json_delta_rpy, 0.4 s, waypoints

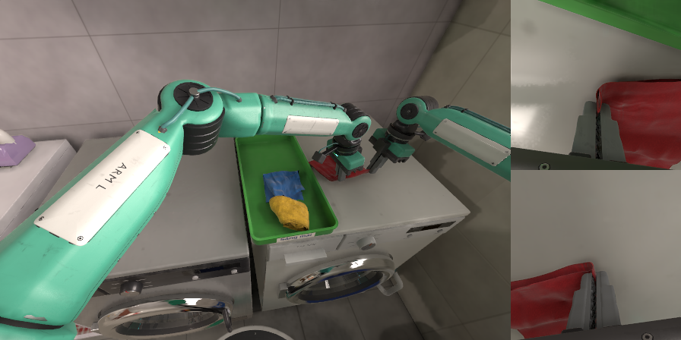R 616 -385 31, -5 19 -98, -96 -28 0, 3. L 584 -273 30, 5 -19 -98, 96 29 -1, 2. Base. Head 0 45. Camera 138 -5 509, 70 0 -71, 0 -100 0

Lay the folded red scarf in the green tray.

{"right": {"position": {"x": 30.1, "y": 15.4, "z": 77.9}, "rotation": {"roll": -0.2, "pitch": 0.0, "yaw": 0.0}, "grip": 0.00}, "left": {"position": {"x": 29.4, "y": 16.0, "z": 77.7}, "rotation": {"roll": 0.0, "pitch": -0.1, "yaw": 0.0}, "grip": 0.00}, "base": {"forward": -0.1, "left": 0.0, "turn_left": 0.0}}
